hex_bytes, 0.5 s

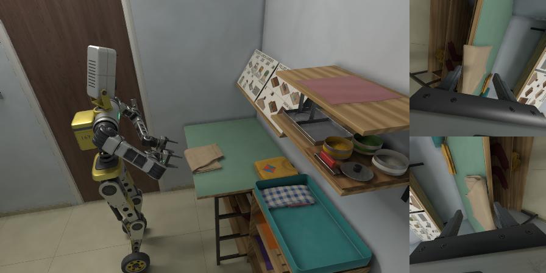R -222 963 1238, 86 44 24, -42 90 -12, 71. L -268 964 1416, 86 45 24, 43 -90 12, 71. Base. Camera 1826, -3 53 85, 100 5 0

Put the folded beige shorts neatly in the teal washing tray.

807A449C4B8880E7F85A27F95D5A4946C7F07F659C800800800
